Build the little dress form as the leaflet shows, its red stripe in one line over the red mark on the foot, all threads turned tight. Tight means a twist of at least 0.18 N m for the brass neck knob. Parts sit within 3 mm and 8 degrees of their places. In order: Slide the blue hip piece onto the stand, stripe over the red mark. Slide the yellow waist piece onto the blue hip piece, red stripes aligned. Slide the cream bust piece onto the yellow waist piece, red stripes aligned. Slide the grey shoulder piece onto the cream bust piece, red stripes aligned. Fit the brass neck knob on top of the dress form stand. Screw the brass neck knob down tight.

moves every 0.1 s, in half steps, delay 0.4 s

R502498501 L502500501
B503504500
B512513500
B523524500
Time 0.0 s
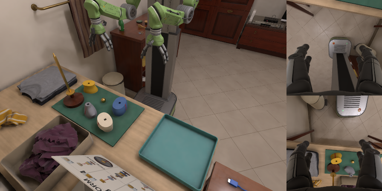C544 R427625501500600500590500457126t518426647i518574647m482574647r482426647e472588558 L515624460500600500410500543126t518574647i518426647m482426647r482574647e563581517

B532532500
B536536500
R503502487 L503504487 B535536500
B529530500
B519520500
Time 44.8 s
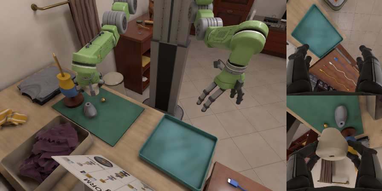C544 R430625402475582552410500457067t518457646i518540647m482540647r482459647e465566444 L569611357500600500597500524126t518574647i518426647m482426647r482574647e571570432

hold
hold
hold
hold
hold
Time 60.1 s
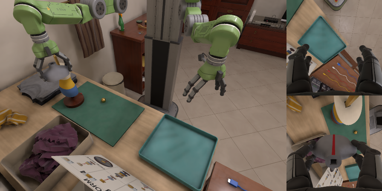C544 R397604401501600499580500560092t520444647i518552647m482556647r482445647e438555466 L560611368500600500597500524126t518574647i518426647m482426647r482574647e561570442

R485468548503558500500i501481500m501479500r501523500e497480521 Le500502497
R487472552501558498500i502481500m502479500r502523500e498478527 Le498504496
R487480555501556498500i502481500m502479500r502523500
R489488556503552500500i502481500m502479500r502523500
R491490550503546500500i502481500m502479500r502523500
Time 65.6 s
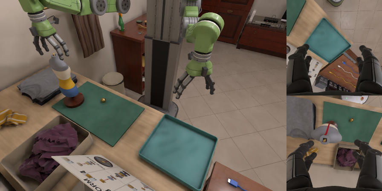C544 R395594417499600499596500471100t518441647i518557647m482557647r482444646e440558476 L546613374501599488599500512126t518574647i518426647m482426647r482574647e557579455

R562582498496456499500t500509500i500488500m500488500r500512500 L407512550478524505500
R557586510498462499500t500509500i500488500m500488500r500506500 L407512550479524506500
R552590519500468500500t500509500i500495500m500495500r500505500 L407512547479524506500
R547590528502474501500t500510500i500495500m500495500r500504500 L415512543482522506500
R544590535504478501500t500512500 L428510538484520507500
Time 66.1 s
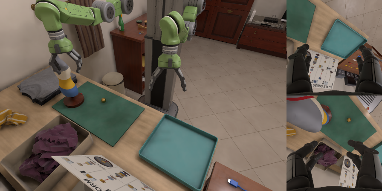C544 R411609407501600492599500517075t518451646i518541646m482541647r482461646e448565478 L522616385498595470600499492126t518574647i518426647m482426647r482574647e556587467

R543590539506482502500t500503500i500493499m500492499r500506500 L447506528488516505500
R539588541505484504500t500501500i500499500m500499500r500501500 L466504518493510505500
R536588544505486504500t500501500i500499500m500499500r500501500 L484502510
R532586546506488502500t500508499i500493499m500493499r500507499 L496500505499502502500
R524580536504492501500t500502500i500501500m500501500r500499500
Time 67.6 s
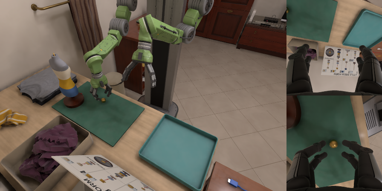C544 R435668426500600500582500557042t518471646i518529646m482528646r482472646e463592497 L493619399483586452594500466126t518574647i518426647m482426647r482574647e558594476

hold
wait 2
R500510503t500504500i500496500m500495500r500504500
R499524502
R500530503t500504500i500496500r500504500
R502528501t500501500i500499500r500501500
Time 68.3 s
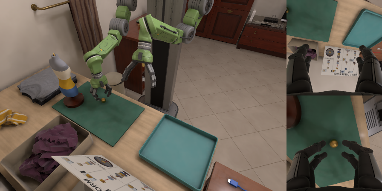C544 R435668426500600500582500557042t518471646i518529646m482528646r482472646e463592496 L493619399483586452594500466126t518574647i518426647m482426647r482574647e558594476

R502526501t500505499i500492498m500492498r500508498
R502520501t500501500i500499500m500499500r500501500
R502510501t500505498i500493498m500493498r500507498
Rt500499501i500501501m500503501r500498501
R500500503t500503499i500496499m500496499r500504499
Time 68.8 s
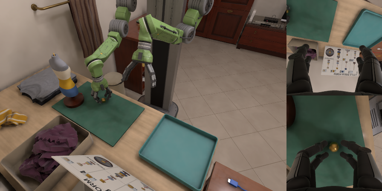C544 R435676426500600501582500557031t518477646i518523646m482522646r482477646e462593495 L493619399483586452594500466126t518574647i518426647m482426647r482574647e558594476

Rt500498501i500503501m500504501r500497501
Rm500503501r500497501
Ri500503501
Rt500504501i500497501m500496501r500503501 Lt500495500i500505500m500505500r500495500
Rm500496500
Rt500505500i500496500m500495500r500504500 Lt500496500i500505500m500505500r500495500
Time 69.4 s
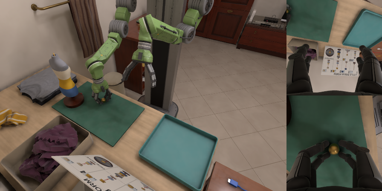C544 R435677426500600500582500557026t518479646i518520645m482520646r482480645e462594495 L493619399483586452594500466126t518574647i518426647m482426647r482574647e558594476

Rt500506500i500495500m500495500r500505500 Lt500497500i500504500m500504500r500496500
Rt500506500i500495500m500495500r500505500 Lt500497500
Rt500505500i500495500m500495500r500505500 Lt500499501i500503501m500503501r500497501
Rt500506500i500495500m500495500r500505500 Lt500495502i500510502m500510502r500490502
Rt500506500i500495500m500495500r500505500 Lt500501500i500501500m500501500r500499500
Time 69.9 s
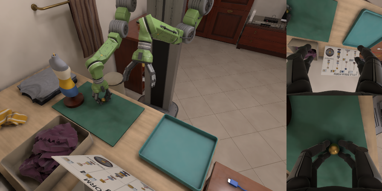C544 R435677426500600500582500557019t518483647i518518647m482517647r482482647e462594495 L493619399483586452594500466121t518569647i518432647m482432647r482568647e558594476

Rt500501500i500495500m500497500r500505500 Lt500496500i500505501m500505501r500495501
Ri500498500m500500499r500501500 Lt500501498i500495498m500495498r500505498
Rt500506497i500494497m500492497r500506497 Lt500501499
Rt500511495i500489494m500486494r500512494
Rt500513494i500484492m500482492r500517492
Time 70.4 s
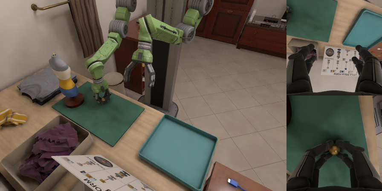C544 R435677426500600500582500557004t519491647i518511647m482511647r482489647e462594495 L493619399483586452594500466110t518565648i518439648m482439648r482561648e558594476

hold
R502488501
R502472501r500513494
R499458502498496499500
R497450500500492500500
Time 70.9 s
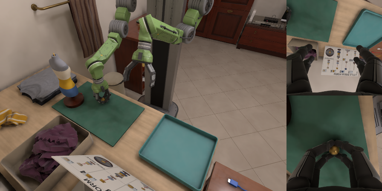C544 R435677426500600500582500557000t519495645i518508645m482507645r482492645e462594495 L493619399483586452594500466115t518566647i518435646m482435646r482565646e558594476

R493442502500484500500
R489434501500472500500
R482422500502460501500
R479410500502452501500
R476404500502448501500 L493500505499502502500
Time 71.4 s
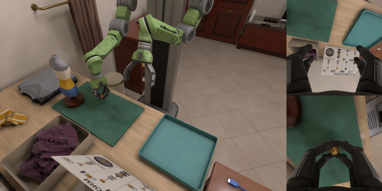C544 R434668426500600500579500561000t520495645i518508645m482507645r482493645e462592496 L493619399483586452594500466116t518566647i518435646m482435646r482565646e558594476

R476402500502446501500 L478502513496506502500e502498501
R475402502503446503500e487462484 L458504525489510504500e503500505
R470404501503446503500 L439508534485516505500
R467406501502446501500 L422512541484520510500
R465404501500446500500 L411510545482524511500
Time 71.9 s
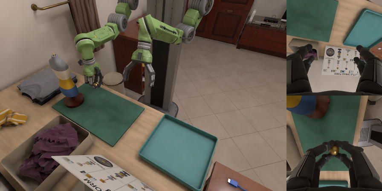C544 R428644425499600499548501588000t520495645i518508645m482507645r482493645e461585496 L491620399482585451594500465116t518566647i518435646m482435646r482565646e558594476

R458408503500444500500 L409512548481524513500
R452412504502444501500 L409512548481524513500
R446414504502444501500e470444480 L409514548483526514500
R441420505500444500500e464450477 L410512547484526515500
R434428506501446498500e459448478 L410512547484526515500
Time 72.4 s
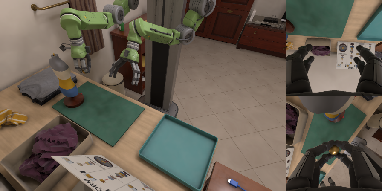C544 R419618425498600499498501600000t520495645i518508645m482507645r482493645e457573493 L471622409468576443587500450116t518566647i518435646m482435646r482565646e558596477

R430436508501448498500e456444478 L408512545483526517500
R430450508501454498500 L408512545484524518500
R435466508500464500500 L410512547484524518500
R448476508502474501500 L410512547487526518500
R465484507502482501500e474490488 L410514544489526519500e479500497
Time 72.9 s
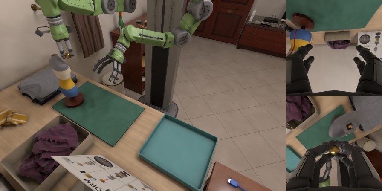C544 R400595426499600499445501583000t520495645i518508645m482507645r482493645e446554486 L442626422443559442571500430116t518566647i518434646m482434646r482565646e551600476

R480490504500490500500e481502492 L415514535490522518500e450492497
L422516523491518513500
R502498501499498502500 L431514510494514510500
R504500501 L445514500496510507500
L452512491498506506500
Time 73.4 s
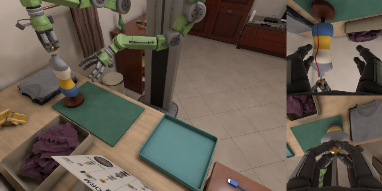C544 R387590428501600500428501569000t520495645i518508645m482507645r482493645e438547483 L418629433425543449556500417116t518566647i518434646m482434646r482565646e543601476

L456514486
L457516482
L457516479500502500500
L462514480
L469512484
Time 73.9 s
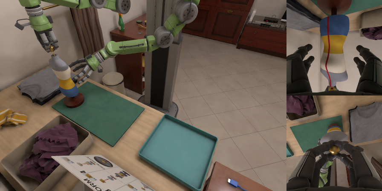C544 R387590428500600499427501568000t520495645i518508645m482507645r482493645e437548483 L400633434418534455548500412116t518566647i518434646m482434646r482565646e529598474

L481508489
L494502495
hold
hold
hold
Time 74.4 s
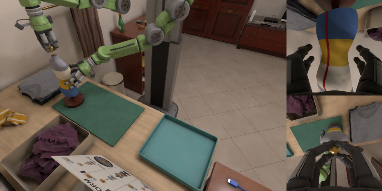C544 R387590428500600499427501568000t520495645i518508645m482507645r482493645e437548483 L389638428417534456547500412116t518566647i518434646m482434646r482565646e515592470

hold
hold
R504498501
hold
L506496500
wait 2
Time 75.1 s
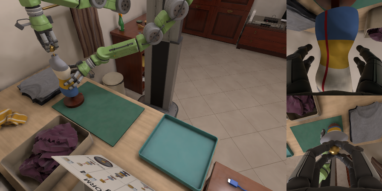C544 R387590428500600499427501568000t520495645i518508645m482507645r482493645e437548483 L389638428417534456547500412116t518566647i518434646m482434646r482565646e513591469

R503500500502494501500 L502498501t500496500i500504500m500504500r500496500
R503502500502488501500t499510495i500485493m500485493r500515493 L500498500t500494500i500506500m500506500r500494500
R504504501500482500500 Li500506500m500506500r500494500
R504504501500478500500 L500496500t500497500i500506500m500506500r500494500
R504502501502480501500 Li500506500m500506500r500494500
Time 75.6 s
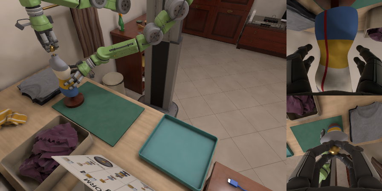C544 R387590428500600499426501568000t520495645i518508645m482507645r482493645e438548483 L389638428417534456547500412115t518566647i518435646m482435646r482565646e513591469

R504502501502486501500 Lt500498500i500506500m500506500r500494500
R504504501500492500500 Lt500497500i500506501m500506501r500494501
R503504503 L504498501t500496500i500506501m500506501r500494501
R502504501 Lt500496500i500506500m500506500r500494500
R503504500 Lt500496500
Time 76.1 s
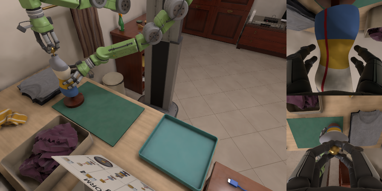C544 R387591427500600501416499554000t520495645i518508645m482506645r482493645e438548483 L388638427417534456547500412099t518559647i518444646m482444646r482556646e512591469

R504504501 Lt500496500i500504500m500504500r500496500
R504506501 Lt500495500i500505500m500505500r500495500
R503506503 Lt500495500i500501500m500505500r500495500
R503504503 Lt500495500m500505500r500495500
Lt500496500i500499500m500499500r500495500
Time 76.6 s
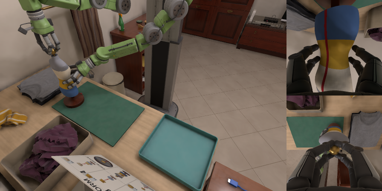C544 R387593427500600501415500552000t520495645i518508645m482506645r482493645e438549483 L388638428417534456547500412085t518553647i518452647m482452646r482548646e512591469

Lt500501500m500499500r500495500
Lr500495500
Lr500495500
R504498501500504500500 Lt500496500i500505500m500505500
R504498501500524500500 Lt500490500i500513500m500512500r500489499
R503498503500548500500 Lt500485499i500520499m500520498r500482497
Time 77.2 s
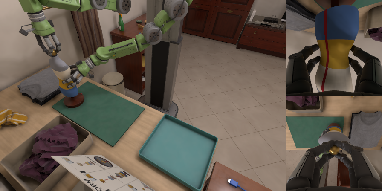C544 R387595427500600500415500552000t520495645i518507645m482506645r482493645e438550483 L388638427417534456547500412081t518549647i518452647m482454647r482540647e512591469

R503498503500572500500 Lt500486499i500520498m500520498r500480496
R504498501500592500500i500486493m500487493r500514493 Lr500481496
R503498500500602500500e497508495
R503498500502604501500
R504498501502602501500e500500497
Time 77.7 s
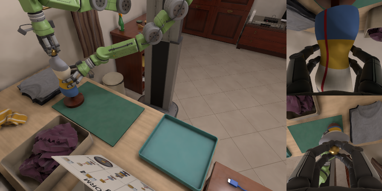C544 R387595427500600500437500578000t520495645i518507645m482506645r482493645e438552483 L388638427417535456547500412076t518546647i518455647m482456647r482537647e512591469

R504498501499602502500e500496500
R503498500499604502500
R503496500500604500500e497500497
R503498500500602500500e498492499
R502498501500604500500
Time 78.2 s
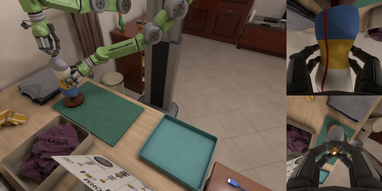C544 R387595427500600501519499598000t520495645i518507645m482507645r482493645e437553482 L388638427417535456547500412075t518546647i518455647m482456647r482537647e512590469

R504496501500604500500e497502497
R503496500502602501500e498494499
R503496500502602501500
R503496500499604502500e497502497
R502496501499604502500e499496502
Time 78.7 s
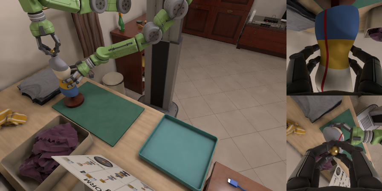C544 R388595427500600500596500529000t520495645i518507645m482507645r482493645e437554482 L388638427417535456547500412075t518546647i518455647m482456647r482537647e512590469

R503496503500604500500e498494499
R502496501500602500500e497496497
R502496501500602500500e497500497
R503496503499604502500e497502497
R502496501499604502500e498500499
